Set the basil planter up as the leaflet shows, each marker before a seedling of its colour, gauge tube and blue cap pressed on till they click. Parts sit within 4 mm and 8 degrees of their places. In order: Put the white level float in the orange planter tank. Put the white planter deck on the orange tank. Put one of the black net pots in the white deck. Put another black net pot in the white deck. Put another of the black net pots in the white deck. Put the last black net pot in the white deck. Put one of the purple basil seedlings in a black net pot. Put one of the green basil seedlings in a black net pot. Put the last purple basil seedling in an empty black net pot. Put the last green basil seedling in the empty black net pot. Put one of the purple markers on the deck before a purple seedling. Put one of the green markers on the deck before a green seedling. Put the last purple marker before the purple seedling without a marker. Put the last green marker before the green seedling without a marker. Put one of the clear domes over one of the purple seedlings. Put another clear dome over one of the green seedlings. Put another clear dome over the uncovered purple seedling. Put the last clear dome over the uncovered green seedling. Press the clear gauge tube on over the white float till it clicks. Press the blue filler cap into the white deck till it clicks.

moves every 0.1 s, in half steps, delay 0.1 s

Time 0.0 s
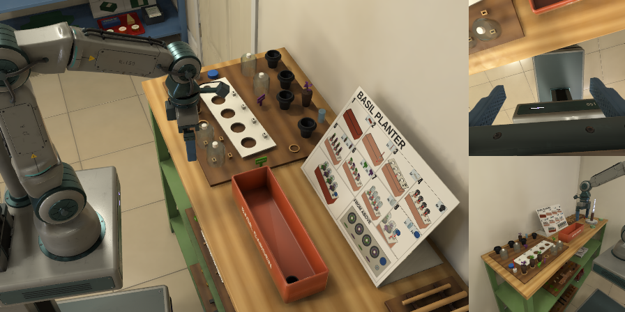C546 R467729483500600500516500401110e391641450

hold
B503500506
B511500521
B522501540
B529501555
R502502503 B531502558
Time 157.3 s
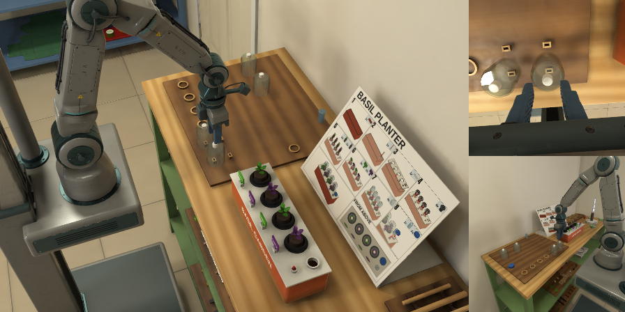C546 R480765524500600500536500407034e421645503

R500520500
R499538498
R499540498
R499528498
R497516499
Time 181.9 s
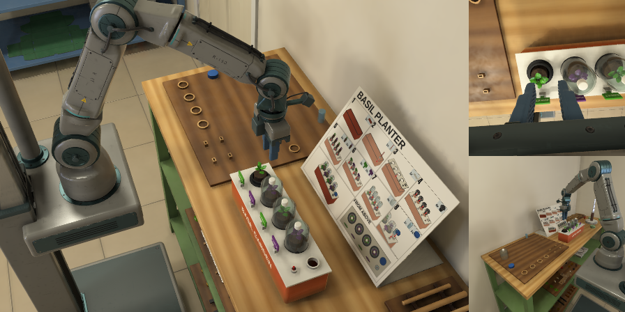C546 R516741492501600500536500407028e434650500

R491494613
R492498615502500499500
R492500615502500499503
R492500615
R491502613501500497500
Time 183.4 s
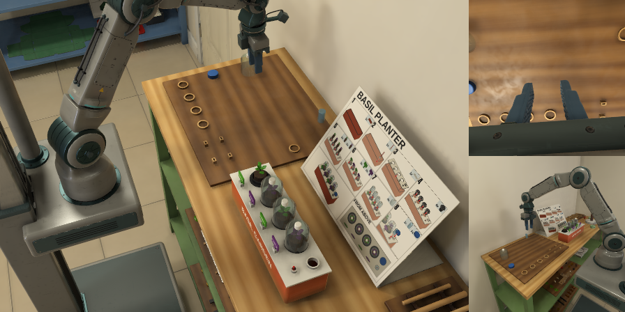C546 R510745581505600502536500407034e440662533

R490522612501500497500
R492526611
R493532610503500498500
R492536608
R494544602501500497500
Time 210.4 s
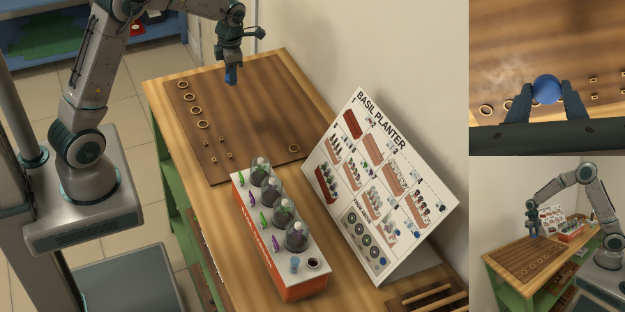C546 R494752568500600501522501402036e431652519

R535472395498508501500
R535474395500508500500
R535474392500508500500
R535476392498508501500
R535478392497508499500
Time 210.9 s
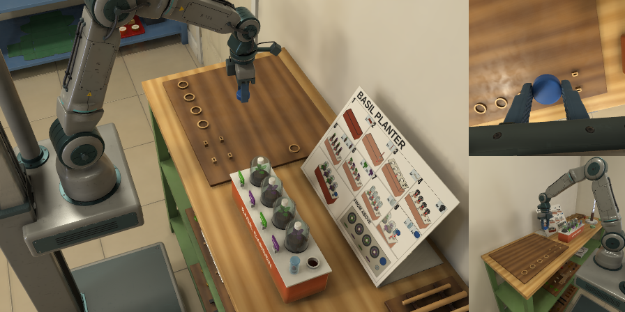C546 R502745540500600501514501401036e429649509

R534480393499508498500
R534480393500508500500
R535482392500508500500
R537486391500510500500
R534488391500508500500
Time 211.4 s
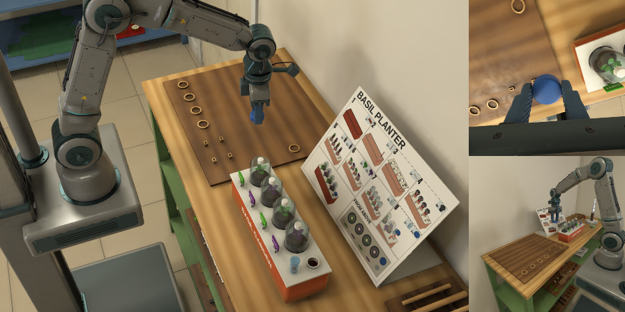C546 R511740512500600500507500400036e431649501

R534488391500508500500
R534490391498508501500
R535492392499508498500
R535494392499508498500
R534496391500508500500
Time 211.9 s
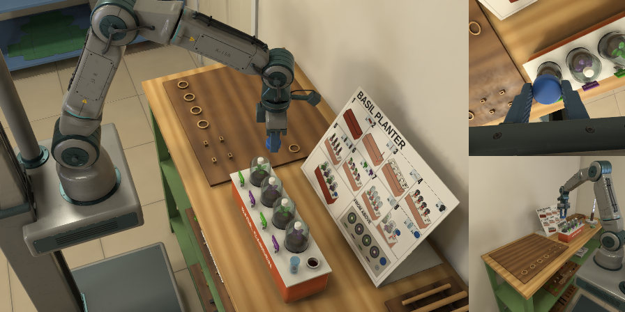C546 R520737483500600500500500400036e439652494

R534500391500508500500
R536504390500508500500
R534508391499508498500
R535512392499508498500
R534518393500508500500
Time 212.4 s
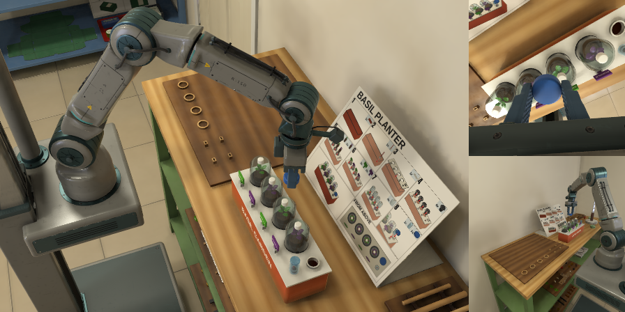C546 R529738454500600501492501400036e451660484

R534524393498508501500
R534538398499508498500
R530550407499508498500
R524572424499506498500
R518586446
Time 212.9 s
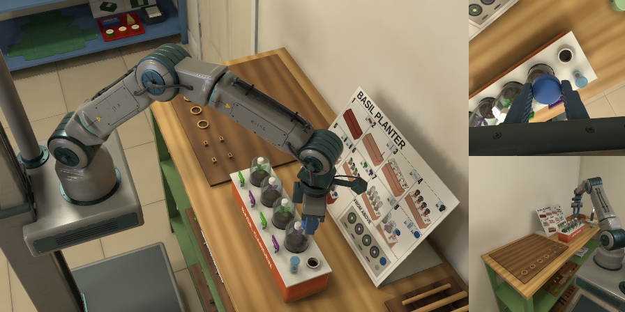C546 R537747428500600500485500401036e464674470

R509580472500502500500
R502562492
R498534501
hold
hold
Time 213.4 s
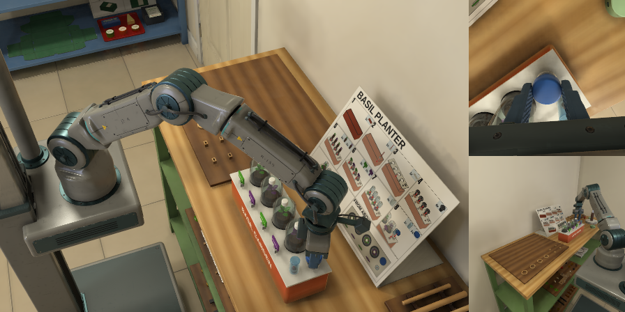C546 R539763423500600500484500401036e467680467

R500500500
R500506500
R498510501
R497512499
R498512501
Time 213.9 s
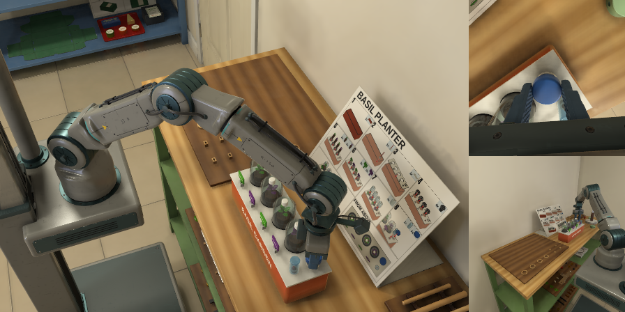C546 R538764423500600500484500401036e468680467

R500512500
R500510500
R500510500
R500510500
R500500500
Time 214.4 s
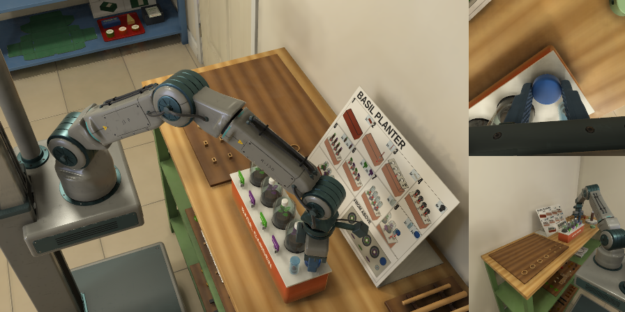C546 R538767423500600500484500401036e468681467

hold
hold
hold
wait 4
R502500499
hold
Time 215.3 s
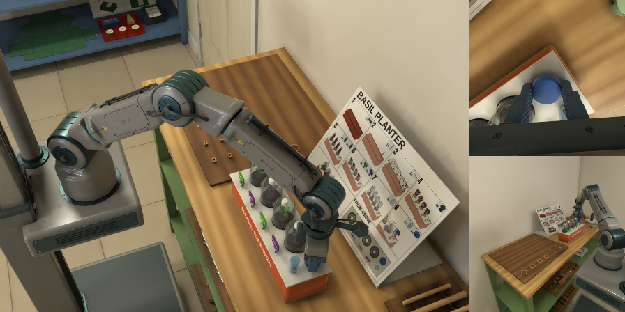C546 R538767423500600500484500401036e468681467

R503502501
R500502500
R498500501
R497502499
R498504501
